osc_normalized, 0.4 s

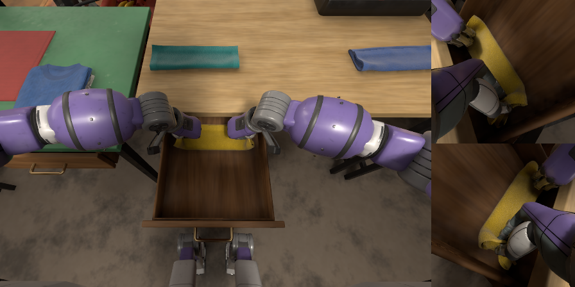R 428 -102 723, 27 -39 -88, 11 92 -37, 5, tips 15 35 125, 20 54 126, 3 54 125, -12 48 122. L 428 111 723, 27 39 -88, -11 92 37, 5, tips 14 -32 125, 17 -52 126, 3 -52 127, -12 -47 122. Base. Head 0 66. Camera 148 0 1285, 41 0 -91, 0 -100 0

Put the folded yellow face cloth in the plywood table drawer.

[0.004, -0.005, -0.045, 0.038, -0.012, 0.012, 1.00, 0.000, 0.000, 0.000, 0.000, 0.000, 0.000, 0.000, 0.000, 0.000, 0.000, 0.000, 0.000, 0.001, 0.010, -0.046, -0.038, 0.003, -0.001, 1.00, 0.000, 0.000, 0.000, 0.000, 0.000, 0.000, 0.000, 0.000, 0.000, 0.000, 0.000, 0.000, 0.000, 0.000, 0.000, 0.000, 0.000]
